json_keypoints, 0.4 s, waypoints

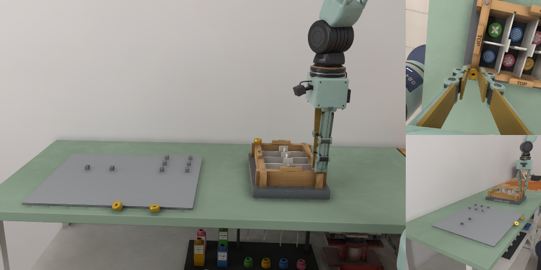R 420 -145 102, 0 0 -100, 65 -76 0, 25. Base. Camera -93 950 530, 62 -73 -29, -76 -65 0
{"arm": {"points": [420.2, -145.7, 221.8, 406.0, -128.0, 101.8, 434.9, -162.3, 101.7]}, "base": [0.0, 0.0, 0.000]}

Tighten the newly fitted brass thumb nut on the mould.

{"arm": {"points": [419.9, -145.5, 221.8, 417.3, -135.6, 101.9, 423.5, -154.6, 101.8]}}
